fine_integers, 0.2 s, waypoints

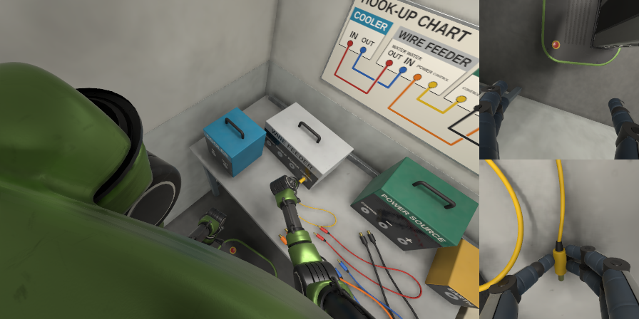R 486 27 877, 4 7 -100, -90 44 -1, 12, tips 0 -14 145, 12 16 146, -12 15 147. L 118 222 744, 1 -1 -100, -100 0 -1, 126, tips 0 75 145, 12 -74 147, -12 -74 147. Base. Head 32 61. Camera 85 36 1829, 41 26 -87, 53 -85 0
48554,2698,87748,-16264,26049,557,1239,0,-1384,14533,1152,1627,14622,-1152,1504,14700,11770,22232,74357,-22139,22198,-212,12610,0,7518,14543,1151,-7408,14653,-1152,-7408,14653,0,0,0,5641,10646

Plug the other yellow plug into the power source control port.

48589,2603,87535,-16289,26012,544,0,0,651,13556,1151,146,14044,-1151,-235,14002,11801,22226,74363,-22138,22197,-196,12610,0,7519,14543,1152,-7410,14652,-1151,-7410,14652,4,-3,0,5641,10646
